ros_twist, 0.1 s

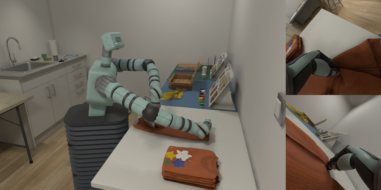R 672 -284 20, 35 45 -82, 51 64 57, 0, tips 11 38 105, 19 41 105, 3 43 106. L 347 -211 32, 9 29 -95, 27 91 31, 0, tips 13 -33 106, 19 -43 106, 5 -40 105. Base. Camera 197 -1400 690, 7 93 -35, 100 -9 -3

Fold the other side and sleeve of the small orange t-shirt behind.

right_twist: {linear: {x: 0.000, y: 0.000, z: 0.000}, angular: {x: 0.00, y: 0.00, z: 0.00}}
right_gripper: {position: 0.000}
right_thumb: {thumb_x: -0.020, thumb_y: -0.190, thumb_z: 0.070}
right_index: {index_x: 0.010, index_y: 0.130, index_z: 0.050}
right_middle: {middle_x: -0.010, middle_y: 0.100, middle_z: 0.030}
left_twist: {linear: {x: 0.000, y: 0.000, z: 0.000}, angular: {x: 0.00, y: 0.00, z: 0.00}}
left_gripper: {position: 0.000}
left_thumb: {thumb_x: -0.009, thumb_y: 0.180, thumb_z: 0.070}
left_index: {index_x: 0.011, index_y: -0.159, index_z: 0.060}
left_middle: {middle_x: 0.000, middle_y: -0.100, middle_z: 0.030}
cmd_vel: {linear: {x: 0.000, y: 0.000}, angular: {z: 0.00}}
